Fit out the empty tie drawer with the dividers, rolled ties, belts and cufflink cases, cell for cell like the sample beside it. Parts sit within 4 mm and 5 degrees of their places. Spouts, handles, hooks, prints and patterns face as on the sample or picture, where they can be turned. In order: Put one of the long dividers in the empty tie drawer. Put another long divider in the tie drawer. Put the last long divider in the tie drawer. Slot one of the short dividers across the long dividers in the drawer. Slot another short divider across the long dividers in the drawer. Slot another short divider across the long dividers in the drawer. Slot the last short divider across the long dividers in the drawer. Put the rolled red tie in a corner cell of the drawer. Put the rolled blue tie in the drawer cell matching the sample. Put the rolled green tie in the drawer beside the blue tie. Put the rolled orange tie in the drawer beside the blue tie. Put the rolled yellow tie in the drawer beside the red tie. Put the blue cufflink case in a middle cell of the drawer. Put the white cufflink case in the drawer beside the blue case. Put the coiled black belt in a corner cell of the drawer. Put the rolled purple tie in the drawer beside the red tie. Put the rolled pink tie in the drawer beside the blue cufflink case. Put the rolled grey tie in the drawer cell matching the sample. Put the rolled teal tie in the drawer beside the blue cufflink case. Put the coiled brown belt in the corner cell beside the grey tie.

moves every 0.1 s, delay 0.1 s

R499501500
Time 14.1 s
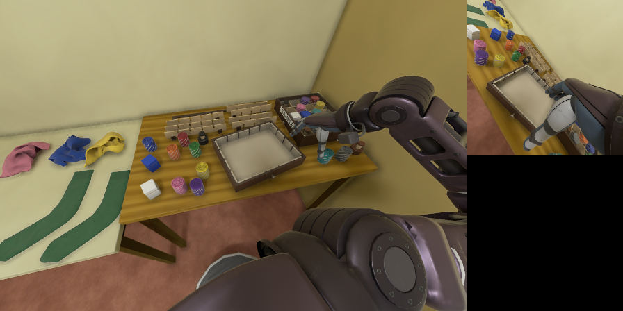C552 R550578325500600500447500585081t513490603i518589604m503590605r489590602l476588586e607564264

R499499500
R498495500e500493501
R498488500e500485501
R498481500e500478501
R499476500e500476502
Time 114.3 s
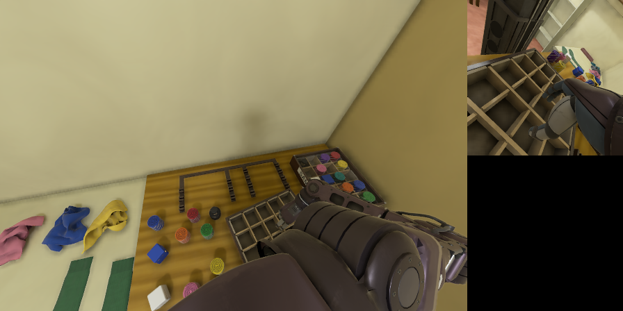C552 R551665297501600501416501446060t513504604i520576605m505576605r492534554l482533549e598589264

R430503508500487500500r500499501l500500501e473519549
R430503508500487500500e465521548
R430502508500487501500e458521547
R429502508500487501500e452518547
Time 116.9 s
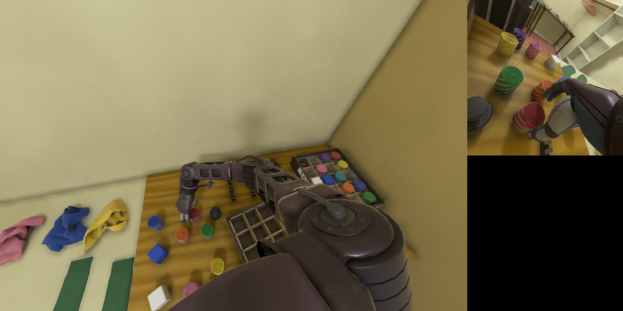C552 R455667308500600500466500406062t513502604i520577605m505576605r492534555l482533550e518601313

R500507500
R500513500500501500500
R500519499
R500522499t500506500i500493500m500494500
R500520499t500502500i500498500m500499500
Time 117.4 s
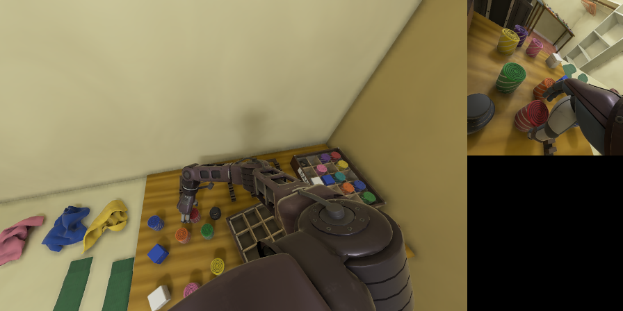C552 R455671308500600500465500406062t513502604i520577605m505576605r492534555l482533550e516602312

R499515499t500504500i500498500m500498500r500500499l500500499
R499508499t500505500i500495500m500495500r500501500l501500500
Rm500495500r500500501
Rt500504500i500495500m500495500r500500501l500500501
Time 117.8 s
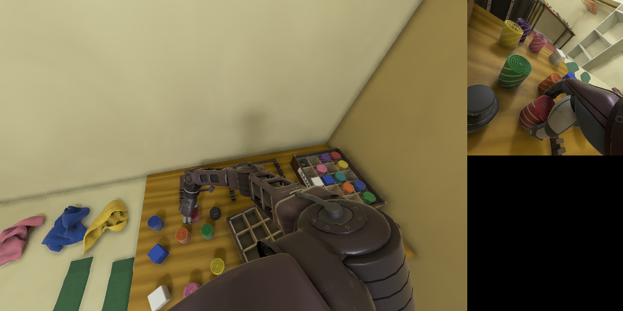C552 R455677308500600500465500406053t513507604i520572605m505572605r492534555l482533550e514604309

Rt500504500i500496500m500495500
Rt500503500i500499500m500499500r500500499
Rt500503500i500499500m500499500r500500498l500500498
Rt500503500i500498500
Rm500499500r500500498
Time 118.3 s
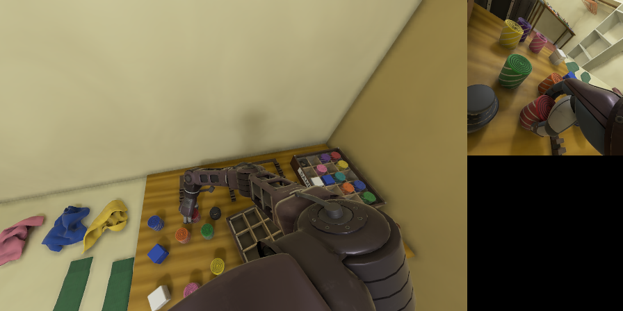C552 R455677308500600500465500406042t513512605i520567605m505567605r492534554l482533549e514604309

Rm500498500
Rt500503500i500498500l501500499
hold
Ri500498500
Rt500503500i500498500m500498500
R499497500
R499491500t500502500
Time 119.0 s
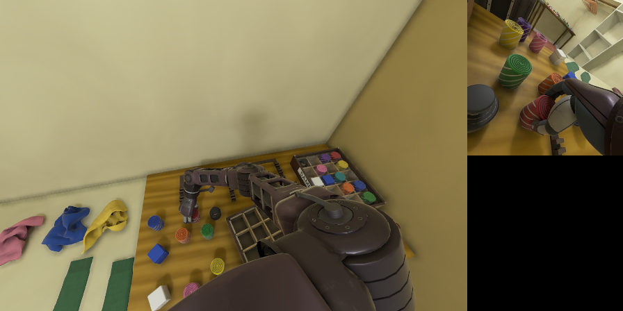C552 R455677308500600500465500406038t513514605i520564605m505565605r492534553l483533548e514604309

R499480499i500498500
R500468499
R505461498500501500500m500499500l500500501e523481522
R512461497500502500500r500500501e528476524
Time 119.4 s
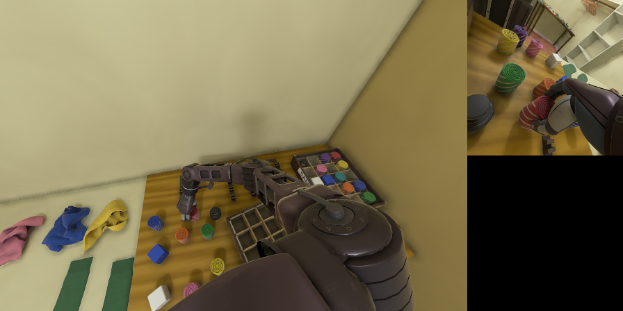C552 R455668308500600500465500406037t513514605i520563605m505564605r492534553l482533548e517602312

R524470494500504500500e538480520
R538482491499505500500m500499500e549487512
R551493488499507500500
R560499486499508500500
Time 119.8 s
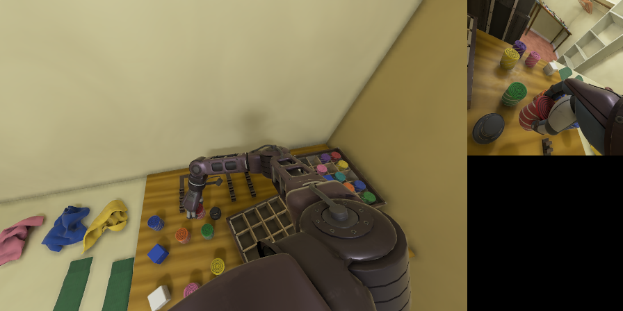C552 R466657306500600501460501408036t513514605i520563605m505564605r492534554l482533549e532595319

R563502485500509500500
R564503485500509500500
R558503487499508499500
R550503489499507499500
